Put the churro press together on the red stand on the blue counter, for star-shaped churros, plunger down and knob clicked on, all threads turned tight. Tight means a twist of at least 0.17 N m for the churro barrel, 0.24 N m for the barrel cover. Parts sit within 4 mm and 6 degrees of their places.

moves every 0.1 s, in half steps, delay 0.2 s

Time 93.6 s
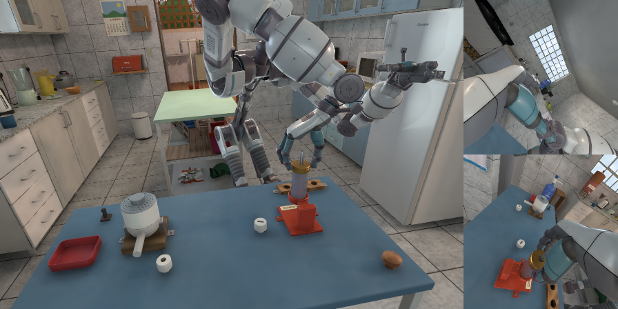C526 R550593421500600494400500506057t521519653i534596654m509597655e494476459 L634532452414484452451507587119t521514652i530370654m506370654e662624583

R496504501502416500500t500501500e391572459
R498502500502396500500e362592460
R498502499500388498500e345614466
R498500499499386496500e349596488
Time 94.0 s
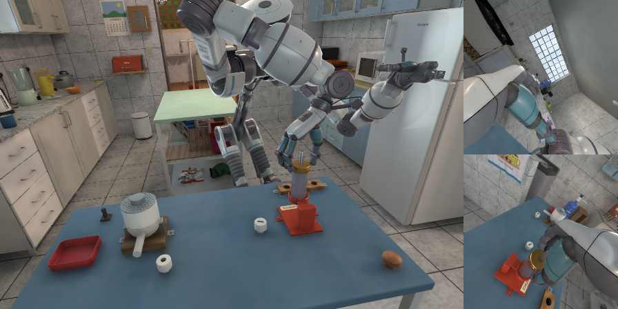C526 R550593421502600496407500462063t521516653i534599654m509599654e481484454 L634532452414484452451507587119t521514652i530370654m506370654e662623584

R498500499499386496500
R500498500499386496500e367538530
R500500502499390496500e374532539
R500500500499394496500
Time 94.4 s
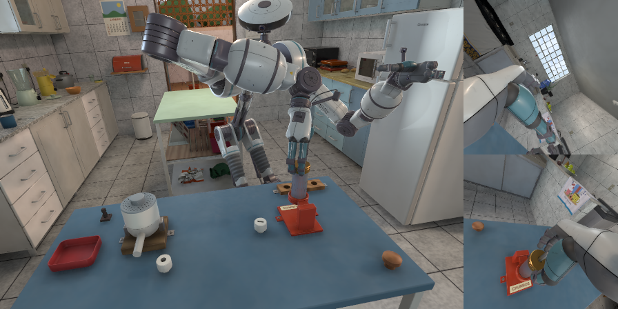C526 R550593421504600499463500407063t521516653i534599654m509599654e452502451 L633532451414484452451507587119t521514652i530370654m506370654e662623584

R500500498501402496500e397540540
R500500498501410496500
R500500498501418496500
R500500500501426498500e456524521
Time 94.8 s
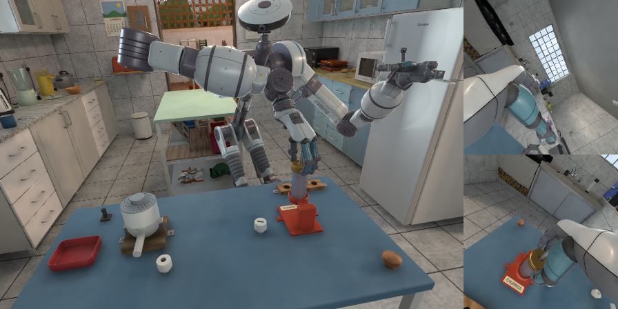C526 R550593421504600502535501406063t521516653i534599654m509599654e429509459 L633532452414484452451507587119t521514652i530370654m506370654e662624584

R502500500501432498500e470528512
R503500497501436498500e474546504
R501500498501436498500e483552498
R501500498501436498500e494556491
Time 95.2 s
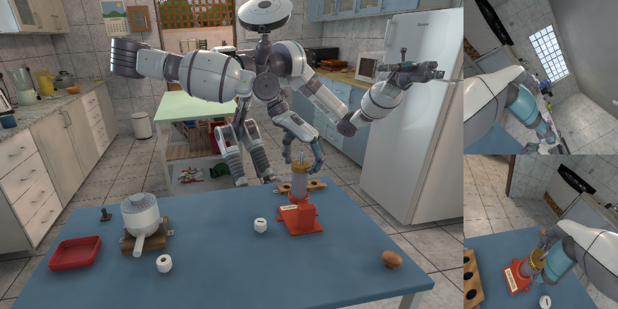C526 R550593421502600504573501432063t521516653i534599654m509599654e420514463 L634532452414484452451507587119t521514652i530370654m506370654e662624584

R503496497501434496500e503556487
R502502500503434497500
R500504500504430499500
R504496499502426500500
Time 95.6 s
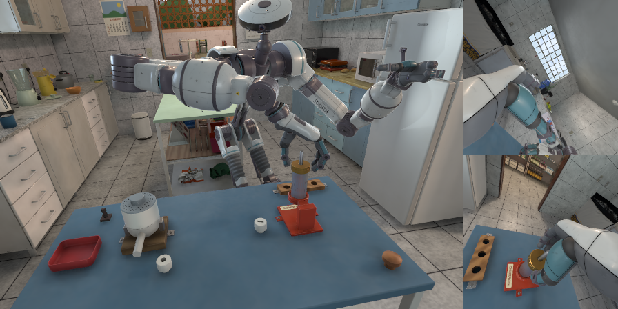C526 R550593421501600504597500477063t521516653i534599654m509599654e418525461 L633532452414484452451507587119t521514652i530370654m506370654e662623584

R504500501502420500500
R504500501502408500500
R504500501502398500500e589510453
R504500501502390501500
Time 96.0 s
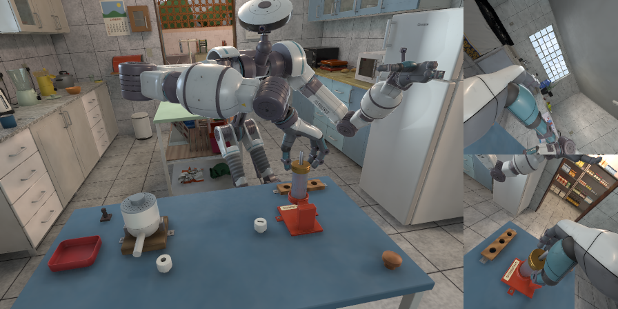C526 R550593421498600504595500531063t521516653i534599654m509599654e425531456 L634532452414484452451507587119t521514652i530370654m506370654e662624583

R505500503500388502500e614502453
R505502503500402502500
R504498501501422504500e581494476
R502496501501454504500
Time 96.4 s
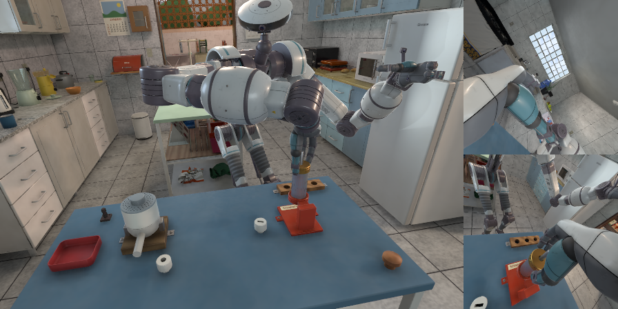C526 R550594421496600502547500588063t521516653i534599654m509599654e444533447 L634532451414484452451507587119t521514652i530370654m506370654e662623584

R500498502
R498504500500496502500
hold
hold
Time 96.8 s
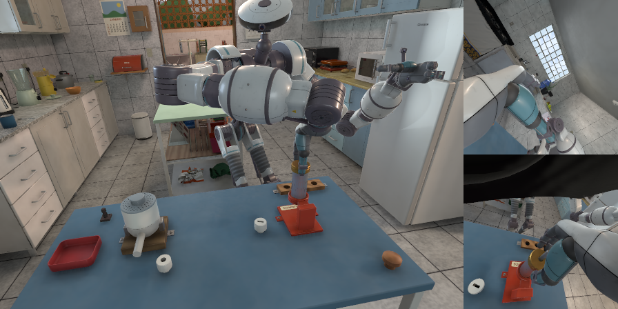C526 R550593421495600501521500598063t521516653i534599654m509599654e455533444 L634532452414484452451507587119t521514652i530370654m506370654e662623584

Rt500502500i500499500m500499500
Rt500505500i500495500m500496500
hold
Rt500505500i500495500m500496500
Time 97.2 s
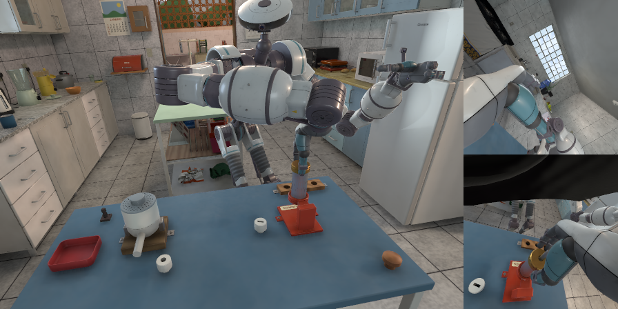C526 R551593421495600501520500598062t522517653i534599654m509599654e455533444 L634532452414484452451507587119t521514652i530370654m506370654e662623584

Rt500504500i500495500m500496500
Ri499500500m501496500
Rt500499500m501496500
Rt500504500i499497500m500498500
R500500500t501519497i499489499m499492498
Rt502533492i499482497m499486496
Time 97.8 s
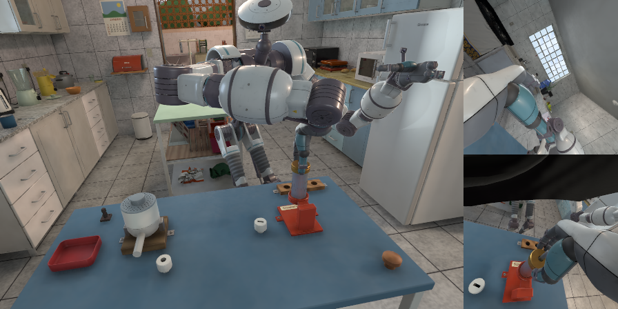C526 R551593421495600501520500598052t522521653i533595654m509593654e455533444 L634532452414484452451507587119t521514652i530370654m506370654e662623584

R500500500500504500500t503538490i499481496m499483495
R500500500500524500500t504538489i498479495m500482494
R500500500500550500500t504538489m500481494e452498514
R500500500500580500500
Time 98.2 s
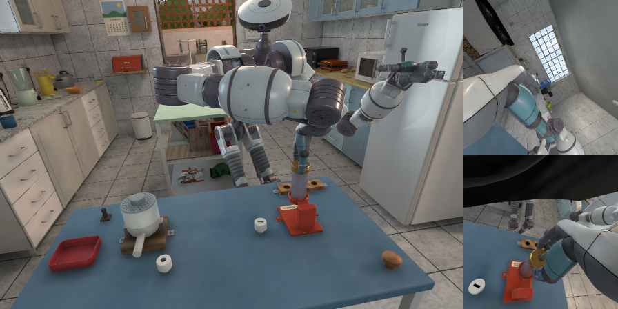C526 R551593421495600501521500598047t521524653i534592655m508592654e455533444 L634532452414484452451507587119t521514652i530370654m506370654e662623584

R498502500500600500500e403500534
R498502499500608498500
R498502499500608498500e398488548
R498502500500600498500
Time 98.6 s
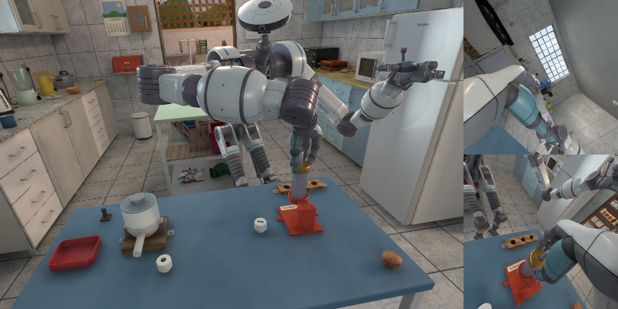C526 R551593421495600504573501568047t522524653i534592654m509591654e442533448 L634532452414484452451507587119t521514652i530370654m506370654e662624583

R498504500500590498500
R498504500500582498500
R498504500498574499500e456480531
R500504500498568500500
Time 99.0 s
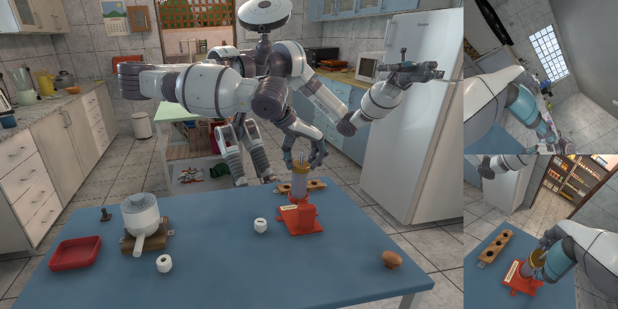C526 R550593421498600506599501513047t522524653i534591654m509591654e424531457 L634532452414484452451507587119t521514652i530370654m506370654e662623584

R500504500500566500500
R500504500500566500500
R499506502498566500500
R499506502499566502500
